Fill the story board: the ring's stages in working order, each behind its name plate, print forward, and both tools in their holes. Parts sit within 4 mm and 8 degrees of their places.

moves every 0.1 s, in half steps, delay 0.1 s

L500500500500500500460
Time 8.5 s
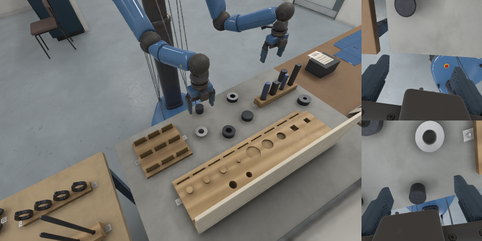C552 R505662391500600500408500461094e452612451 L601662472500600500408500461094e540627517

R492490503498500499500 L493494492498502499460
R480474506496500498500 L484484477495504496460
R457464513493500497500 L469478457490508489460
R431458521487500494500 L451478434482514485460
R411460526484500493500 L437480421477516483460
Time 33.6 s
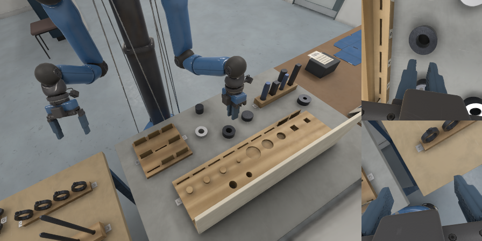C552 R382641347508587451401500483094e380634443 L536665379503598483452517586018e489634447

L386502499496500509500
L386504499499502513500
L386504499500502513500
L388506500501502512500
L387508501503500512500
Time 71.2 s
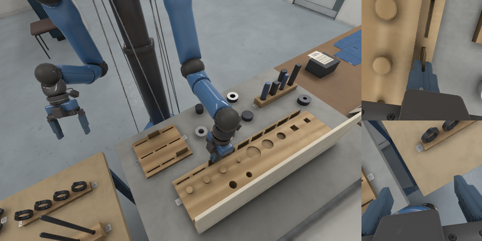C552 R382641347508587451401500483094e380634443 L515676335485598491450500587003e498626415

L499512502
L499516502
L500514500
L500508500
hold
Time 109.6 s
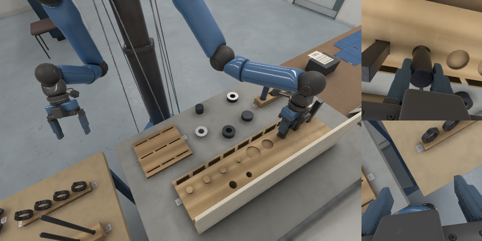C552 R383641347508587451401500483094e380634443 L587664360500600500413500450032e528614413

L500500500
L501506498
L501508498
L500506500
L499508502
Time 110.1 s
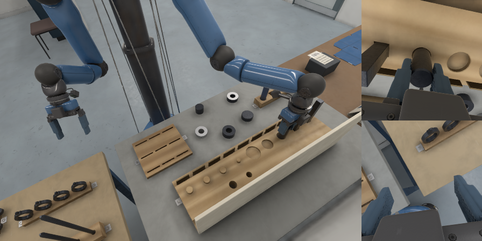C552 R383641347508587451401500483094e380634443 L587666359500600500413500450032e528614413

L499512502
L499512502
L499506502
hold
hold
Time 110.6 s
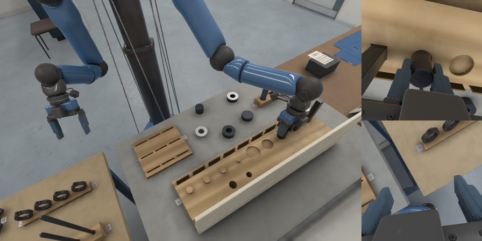C552 R383641347508587451401500483094e380634443 L587669359500600500413500450032e528614413

L500500500500500500510
L500500500500500500507
hold
hold
hold
hold
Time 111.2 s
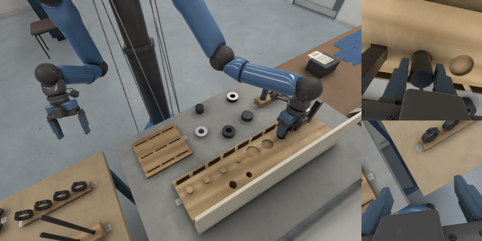C552 R383641347508587451401500483094e380634443 L587669359500600500413500450039e528614413

L497488501
L497470501
L492456503499498497500
L482452511497496497500
L461456524494490495500
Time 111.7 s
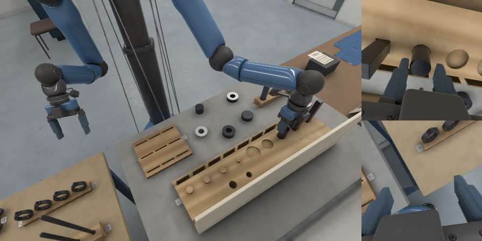C552 R383641347508587451401500483094e380634443 L586662360502600499414501449039e527615413

L438460535487482490500
L422464546485478489522
L415468551485478489500
L413476551486476492500
L413482551487476494500
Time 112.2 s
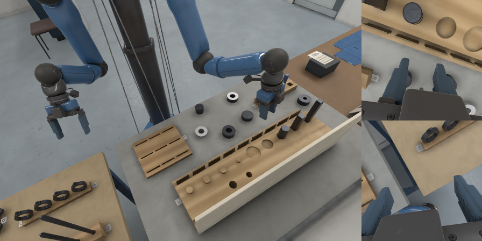C552 R382641347508587451401500483094e380634443 L564651372513598487426501433039e506629431

L412486552489476495500
L410490553490476498500
L410494553491476500500
L409498555493476501500
L409506555497476503500
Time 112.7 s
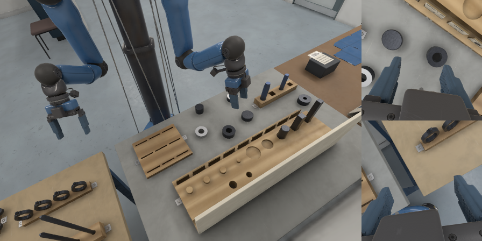C552 R382641347508587451401500483094e380634443 L540648387520596481443496418061e486634451

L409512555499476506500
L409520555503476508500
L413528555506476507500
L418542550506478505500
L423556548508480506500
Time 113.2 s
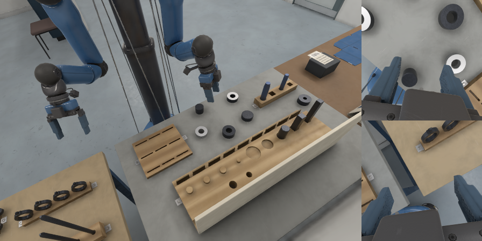C552 R382641347508587451401500483094e380634443 L518654401519597487461496408061e475631470

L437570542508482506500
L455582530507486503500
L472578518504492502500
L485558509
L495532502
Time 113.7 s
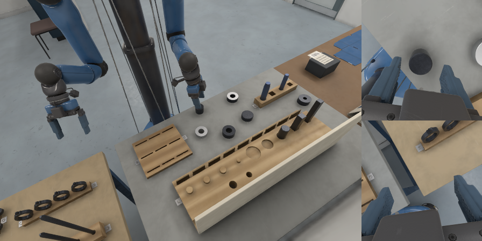C552 R382641347508587451401500483094e380634443 L504673409518598496473500404061e477626489

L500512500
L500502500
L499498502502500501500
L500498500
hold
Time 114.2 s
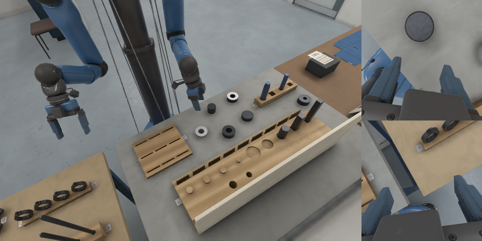C552 R382641347508587451401500483094e380634443 L504676409517598496473501404061e477625490

L505498498499498497500
L513492500498492495500
L527490499496486489500
L543492498495480482500
L550494496497478479500
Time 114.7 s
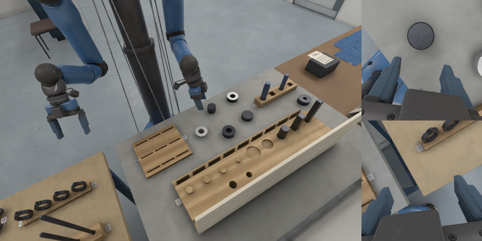C552 R382641347508587451401500483094e380634443 L508675409523597496481500402061e477625489

L549498498497476477500
L542502499498480481500
L531504499500486487500
L517504501500492491500
L504502500
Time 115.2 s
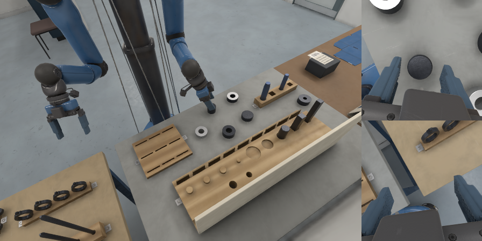C552 R382641347508587451401500483094e380634443 L520675408540592500499500400061e477627486

hold
L500500500
hold
L500504500
L501512503
L501524503
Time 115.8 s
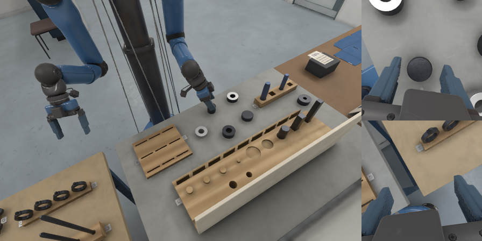C552 R382641347508587451401500483094e380634443 L520676409541591499499500400061e477626487

L500536500
L500536500500500500487
L500526500
L500516500
hold
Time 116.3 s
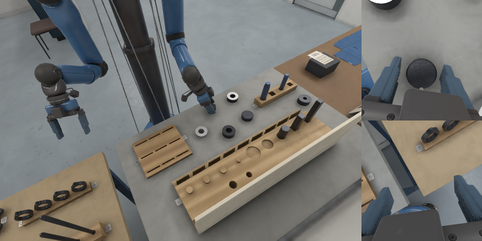C552 R382641347508587451401500483094e380634443 L520684409541591500499500400052e477626486

hold
L500498500500500500460
L500498500500500500460
L500500500500500500490
L500500500500500500490
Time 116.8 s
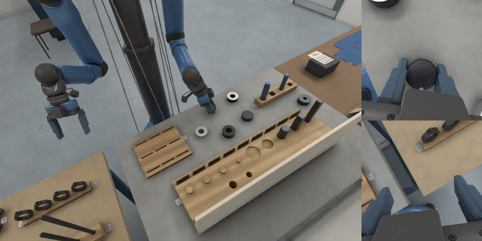C552 R382641347508587451401500483094e380634443 L520685409541591500499500400042e477626486

L500496500500500500490
L504484495
L511468485
L528460467
L546456448
L558458434
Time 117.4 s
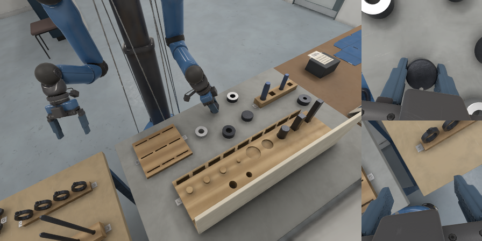C552 R382640347508587451401500483094e380634443 L526677402540592500499500400042e476630477

L564466428
L564472426
L564474428
L564474428
L562476427
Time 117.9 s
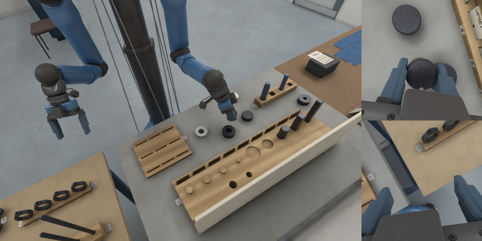C552 R383641347508587451401500483094e380634443 L544670382540592500499500400042e485634451

L563480425
L564484426
L564486426
L564490428
L563496430
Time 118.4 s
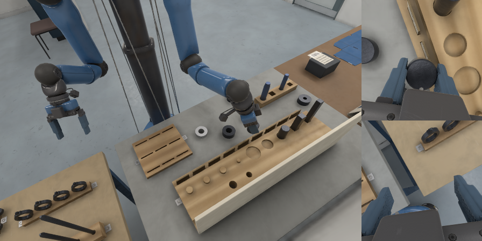C552 R383641347508587451401500483094e380634443 L561667363540592500500500400042e496631433

L556502435
L539510454
L521514474
L506510492
hold
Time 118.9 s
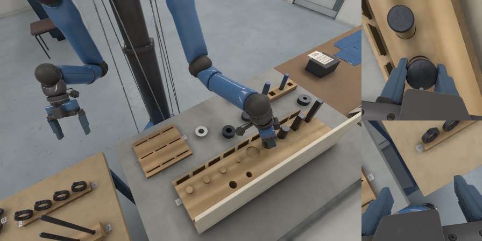C552 R383641347508587451401500483094e380634443 L572670350540592500499500400042e506625418

hold
L497496501
hold
L498502499
L498506499
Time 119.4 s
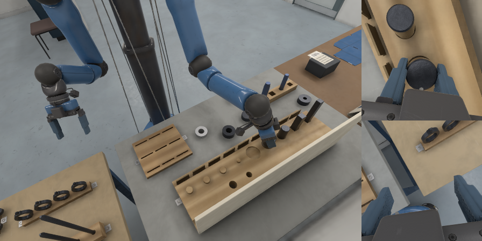C552 R383641347508587451401500483094e380634443 L572671350540591500499500400042e506625418

L497510501
L499512502
L499512502
L499508502
L497504501
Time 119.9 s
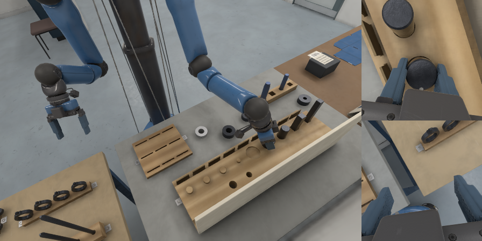C552 R383641347508587451401500483094e380634443 L572675350540591500499500400042e506625418

hold
hold
L500500500500500500510
L500500500500500500507
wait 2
L500490500
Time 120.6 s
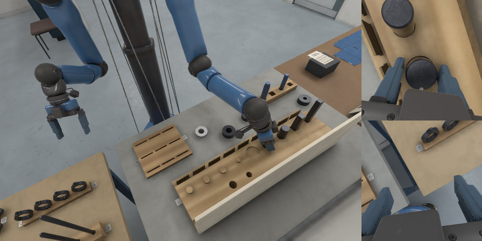C552 R382641347508587451401500483094e380634443 L572675350541591500499500400052e506625418

L499470502
L499446508
L495430515500500504500
L490442537501498512500
L485468568501498518500
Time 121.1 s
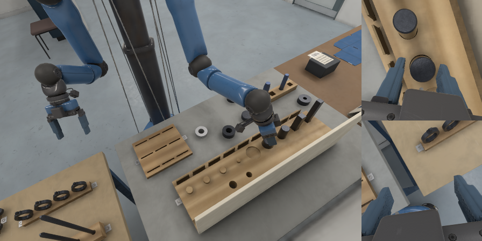C552 R382641347508587451401500483094e380634443 L571664352539592499499500400049e506625418

L479498589501500522523
L478524597502500525500
L478540597501500527500
L477550595501500527500
L477556589500500524500
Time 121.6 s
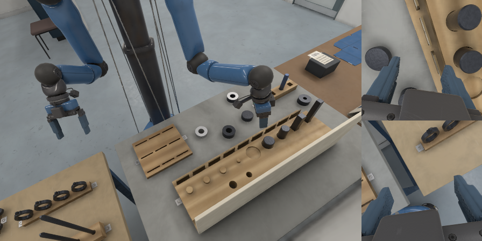C552 R383641347508587451401500483094e380634443 L565666377517599500499500400072e502631435

L478558582502498521500
L484552565501498516500
L490542542501500512500
L495526522
L496512509501500503500
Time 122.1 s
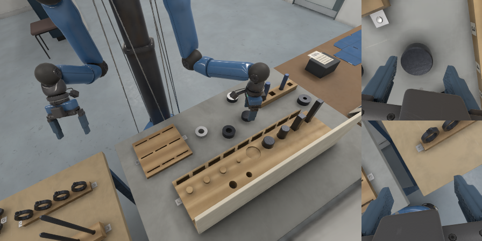C552 R382641347508587451401500483094e380634443 L561679394501600500500500400072e497633442

hold
hold
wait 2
L503498499
hold
hold
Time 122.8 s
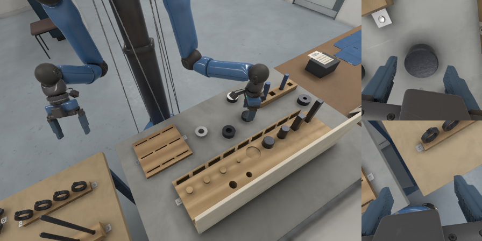C552 R382641347508587451401500483094e380634443 L561680395500600500500500400072e497633442

hold
L499512502
L499526502500500500487
L499528502
L499524502
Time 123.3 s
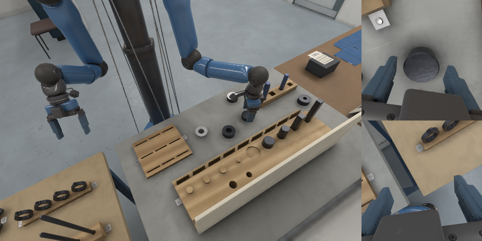C552 R382641347508587451401500483094e380634443 L561684395500600500500500400072e497633443

L500514500
L500504500
hold
L500498500498500499460
L500498500498500499460
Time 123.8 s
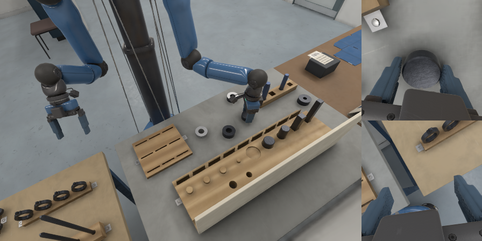C552 R382641347508587451401500483094e380634443 L561687395500600500500500400055e496633443

L500500500500500500490
L500500500500500500490
L500496500500500500490
L499482497
L500462491
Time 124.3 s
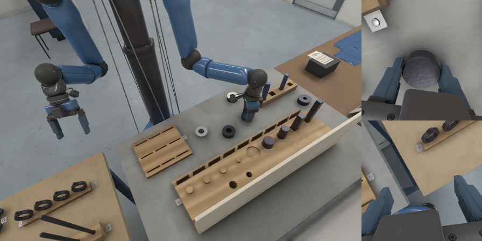C552 R383641347508587451401500483094e380634443 L561686395500600500500500400055e496633443

L498442471
L495428449
L491430432
L492440422
L491452414
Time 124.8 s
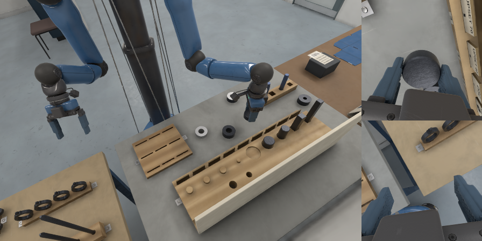C552 R382641347508587451401500483094e380634443 L559669381500600500500500400055e503631434

L490458412
L490466410
L489472407
L489486407
L489500407
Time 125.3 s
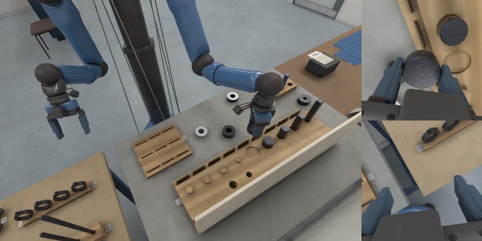C552 R383641347508587451401500483094e380634443 L556662355500600501500501400055e511624417

L492524422
L493540442
L495540467
L499530488
L500516500
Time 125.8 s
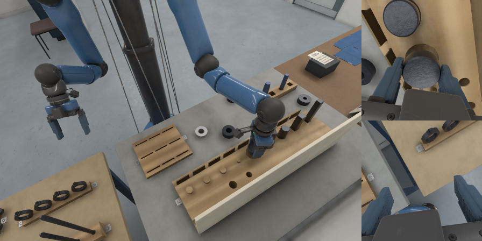C552 R383641347508587451401500483094e380634443 L555671341500600501500501400055e512619409

hold
hold
hold
L499502502
L499508502
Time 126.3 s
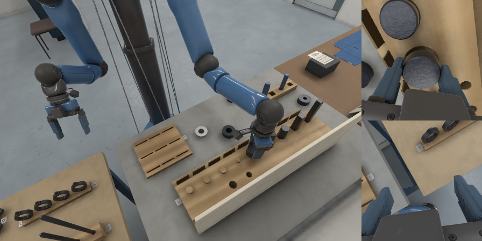C552 R383641347508587451401500483094e380634443 L555672341500600500500500400055e512619409

L501510503
L501510503
L499508502
L497506501
hold
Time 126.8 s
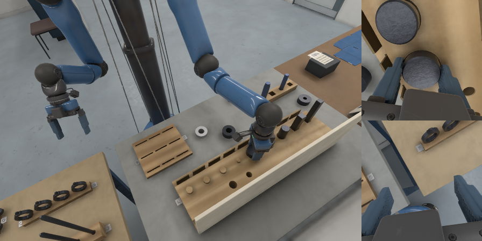C552 R383641347508587451401500483094e380634443 L555676341500600500500500400055e512619409

L499500502
L500500500
hold
L500502500500500500510
L500502500500500500506
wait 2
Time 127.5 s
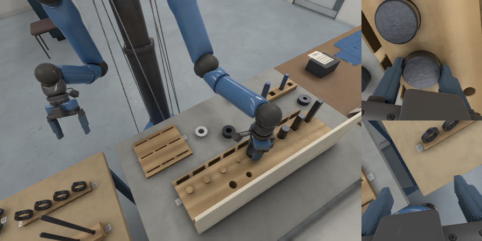C552 R382641347508587451401500483094e380634443 L555676341500600500500500400061e512619409

L500498500
L499480502
L502458505
L519440517499500497500
L535432534500500496513
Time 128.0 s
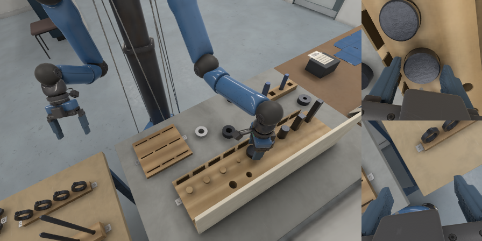C552 R382641347508587451401500483094e380634443 L556670342501600500500500400061e513619410

L552438550500500496500
L563448559501500494500
L569460565501500492500
L572468568501500492500
L572474568501500494500
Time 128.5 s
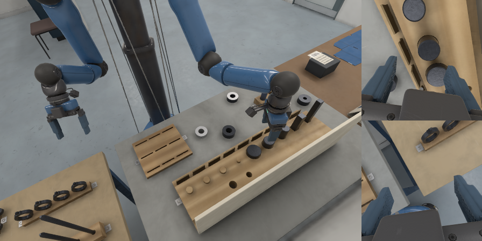C552 R383641347508587451401500483094e380634443 L572656357507600500500500400074e518620416

L574478569501500494500
L576482570500500491500
L575488572501500489500
L575492572502500490500
L575496572501500492500
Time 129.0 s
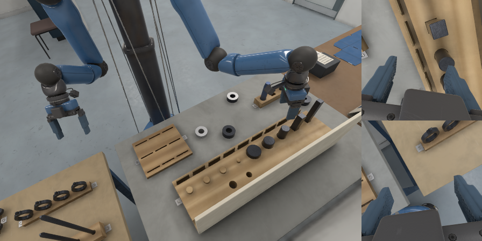C552 R382641347508587451401500483094e380634443 L593651377514599500500500400074e525620423

L576502570500500491500
L575508572500500491500
L573514571500500491500
L572520568500500491500
L570528567501500492500
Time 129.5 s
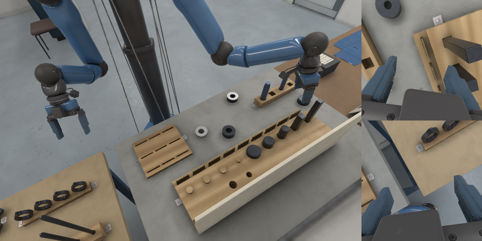C552 R382641347508587451401500483094e380634443 L614653397522598499499500400074e532618430

L569538565501500492500
L563552559499500493500
L556564552499500493500
L544574540501500494500
L529578528
